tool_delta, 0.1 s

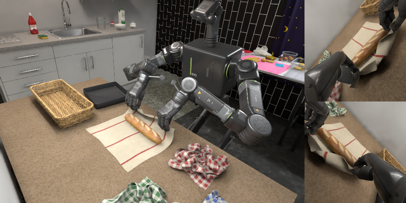R -58 545 880, -1 100 -1, -60 -1 -80, 0, tips 16 50 123, 21 65 125, 4 60 126, -12 56 122, -28 74 109. L 74 547 728, 0 100 0, 90 1 44, 0, tips 13 -36 124, 19 -48 125, 4 -47 126, -12 -47 121, -27 -49 110. Base. Camera 603, 2 50 87, 100 -4 0

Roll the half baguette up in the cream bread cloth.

R497513491501500500501t501517492i500490497m500492497r500501500l500499500 L496488491500500500500t504481492i501512495m501506496r500500500l500500500 B500500500
